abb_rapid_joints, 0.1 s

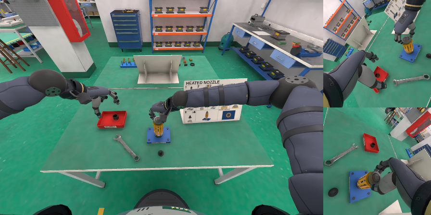R joints 91 27 -110 105 65 -38 35, 496 21 183, -1 1 -100, 56 83 0, 39, tips 15 20 124, 23 73 125, 6 74 125, -10 43 56, -22 42 51. L joints 87 74 -81 127 77 -62 26, 466 240 309, 0 0 -100, -87 49 0, 80, tips 15 1 125, 24 -94 126, 6 -94 125, -10 -41 67, -21 -39 60. Torso joints 777. Base. Head 0 48. Camera 130 1 687, 67 0 -74, 0 -100 0
T_ROB_R: MoveAbsJ [91.3,27.4,-109.7,105.3,64.7,-37.9,35.4], vmax, fine, tool0;
T_ROB_R: g_MoveTo 39.2;
T_ROB_R: Set_thumb [15.3,19.6,124.2];
T_ROB_R: Set_index [23.4,73.4,125.5];
T_ROB_R: Set_middle [5.7,74.2,125.0];
T_ROB_R: Set_ring [-10.3,42.5,55.9];
T_ROB_R: Set_little [-22.0,42.2,50.9];
T_ROB_L: MoveAbsJ [87.2,74.1,-81.4,126.7,77.4,-61.5,26.4], vmax, fine, tool0;
T_ROB_L: g_MoveTo 80.5;
T_ROB_L: Set_thumb [15.3,1.2,124.5];
T_ROB_L: Set_index [24.2,-94.2,125.8];
T_ROB_L: Set_middle [6.4,-94.4,125.2];
T_ROB_L: Set_ring [-9.7,-40.5,66.5];
T_ROB_L: Set_little [-21.0,-38.7,59.9];
Set_torso [777.4];
Set_base [0.0,0.0,0.0];
Set_head [0.0,48.0];

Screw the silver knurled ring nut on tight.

T_ROB_R: MoveAbsJ [87.7,25.7,-105.6,109.1,48.8,-53.5,63.4], vmax, fine, tool0;
T_ROB_R: g_MoveTo 24.5;
T_ROB_R: Set_thumb [18.3,50.5,115.1];
T_ROB_R: Set_index [21.7,57.7,122.0];
T_ROB_R: Set_middle [5.4,58.4,119.9];
T_ROB_R: Set_ring [-10.5,42.8,55.9];
T_ROB_R: Set_little [-21.5,41.7,51.2];
T_ROB_L: MoveAbsJ [87.2,74.0,-81.4,126.7,77.4,-61.5,26.4], vmax, fine, tool0;
T_ROB_L: Set_thumb [15.4,1.1,124.6];
T_ROB_L: Set_index [24.2,-94.4,125.8];
T_ROB_L: Set_middle [6.3,-94.5,125.2];
T_ROB_L: Set_ring [-9.7,-40.6,66.6];
T_ROB_L: Set_little [-21.2,-39.1,59.5];
